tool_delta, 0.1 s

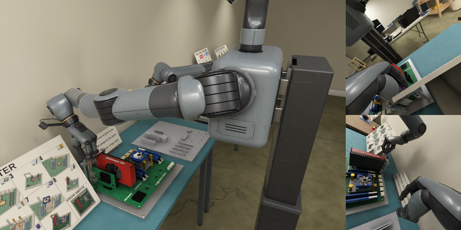R -141 494 1077, 0 100 0, -95 0 -31, 7, tips 16 30 124, 25 63 125, 6 44 74, -13 40 67. L -340 550 782, 0 100 -1, -93 0 37, 4, tips 18 -36 123, 24 -57 125, 6 -56 125, -14 -43 56. Base. Camera 702, 0 43 90, 100 0 0

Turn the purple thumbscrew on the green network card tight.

R500500500500500500501t500500500i500499500m500500500r500500499 L500499499500500496502t500501500i500498500m500498500r500501500 B500500500
